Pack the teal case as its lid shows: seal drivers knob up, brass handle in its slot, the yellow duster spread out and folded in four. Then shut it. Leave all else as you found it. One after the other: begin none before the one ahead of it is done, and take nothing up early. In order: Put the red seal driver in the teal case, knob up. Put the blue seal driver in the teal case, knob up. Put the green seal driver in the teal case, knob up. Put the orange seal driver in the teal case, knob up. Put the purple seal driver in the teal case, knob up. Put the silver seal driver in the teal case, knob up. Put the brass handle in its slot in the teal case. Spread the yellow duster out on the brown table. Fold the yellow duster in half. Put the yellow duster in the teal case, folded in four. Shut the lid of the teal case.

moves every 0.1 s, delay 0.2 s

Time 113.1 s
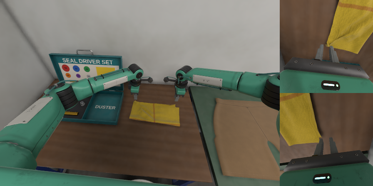C547 R563659388500600500510500600020e616569320 L496659391499600499490499400020e421595336 E505547

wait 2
R508492498 L503499496500495500540e503499501
R517483498e510490495 L508499493501489500540e505500501
R528474497e517484490 L513499489501482500540
R535467496 L516499486500477500521
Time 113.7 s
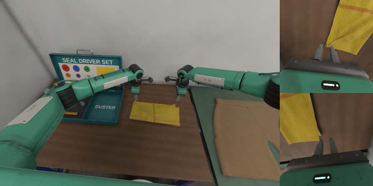C547 R565657387500600500510500600020e617568319 L497659390499600499496499400034e421594336 E505547

R538464496 L518499485500474500500
R537465497 L519500486500473500500
R529473498 L518500486500473500500
R518482498 L518500486501473500500
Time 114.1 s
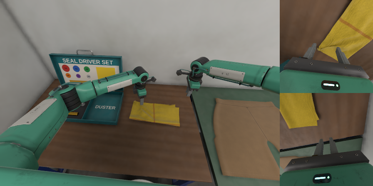C547 R580643387500600500510500600020e627560313 L505660385500600499531500405066e424597336 E505547

R508490498 L518500486501473500500
L518500485500473500500
L517500485500473499500e513508498
L518500485501473499500e513507498
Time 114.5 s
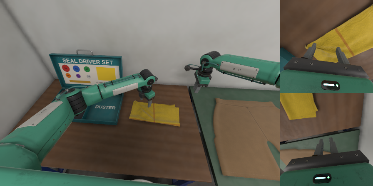C547 R588637386500600500510500600020e632557308 L513660379499600500567500426066e430601335 E505547

L517500486500473500500
L518500485500473500500
L518500485500474500500
L517499486501475500500
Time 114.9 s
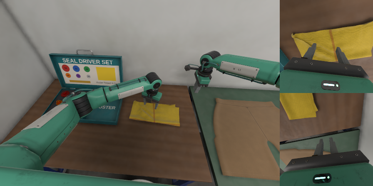C547 R588637386500600500510500600020e632557308 L521660373500600500591500459066e435605333 E505547

L512500490501481500500
L508500493500487500500
L503499496500493500500
hold
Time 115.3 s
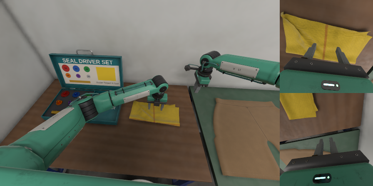C547 R587637386500600500510500600020e632557309 L528661368500600501600500491066e441609331 E505547

hold
hold
L498503499500502499500
L498510500500505500500
L498515500500507500500
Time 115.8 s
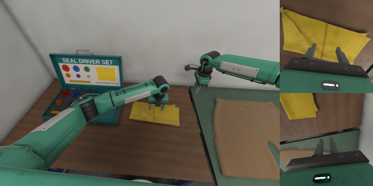C547 R587637386500600500510500600020e632557309 L529661368500600501600500495066e442610331 E505547

L498515500500508500500
L498514500500506500500
L499511499
L499508499
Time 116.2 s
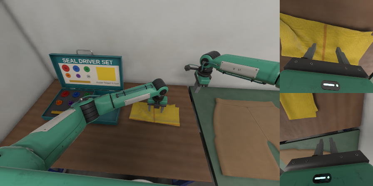C547 R587637386500600500510500600020e632557309 L528667368500600500599500485066e442611330 E505547

L499508499
L499508499
L498510499
L499509499
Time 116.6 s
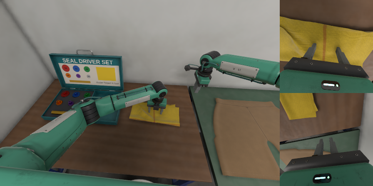C547 R587637386500600500510500600020e632557309 L528670368500600500599500483066e442612329 E505547

L499507499
L498505499500500500490
L498505499500500500490
L499504499500500500490
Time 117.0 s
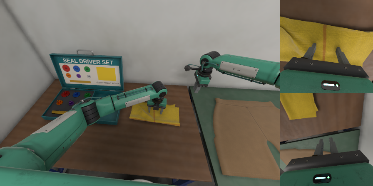C547 R588637387500600500510500600020e632557309 L529670369500600500599500483066e443613330 E505547

L499504498500500500490
L498503498500499500490
L498503498500499500490
L498504498500500500490
